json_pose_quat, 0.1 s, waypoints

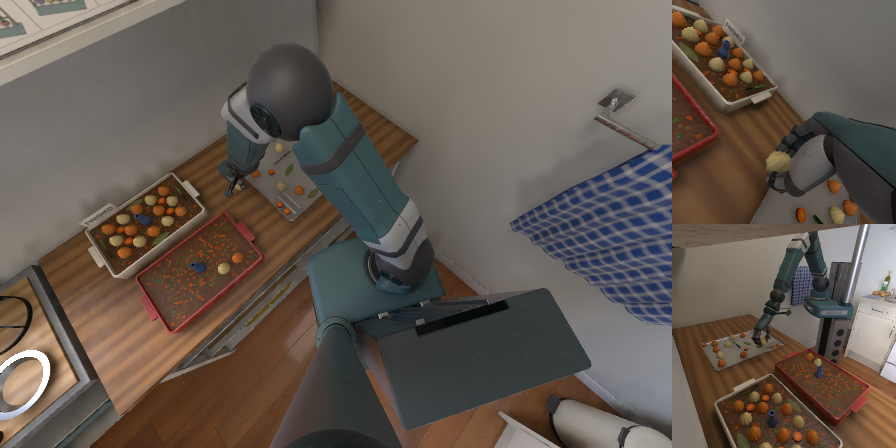R 478 382 115, 1 2 -100, 77 64 2, 29, tips 16 24 124, 21 69 125, 4 68 125. Base. Camera -6 159 790, 35 -9 -93, -25 -97 0
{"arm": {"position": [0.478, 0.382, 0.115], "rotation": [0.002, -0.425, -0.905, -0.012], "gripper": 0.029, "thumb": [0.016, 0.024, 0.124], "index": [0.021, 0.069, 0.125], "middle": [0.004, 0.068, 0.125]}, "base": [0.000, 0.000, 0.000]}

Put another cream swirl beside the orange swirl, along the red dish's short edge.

{"arm": {"position": [0.405, 0.417, 0.115], "rotation": [0.008, -0.365, -0.931, -0.010], "gripper": 0.015, "thumb": [0.016, 0.040, 0.120], "index": [0.020, 0.058, 0.122], "middle": [0.005, 0.061, 0.123]}, "base": [0.000, 0.000, 0.001]}
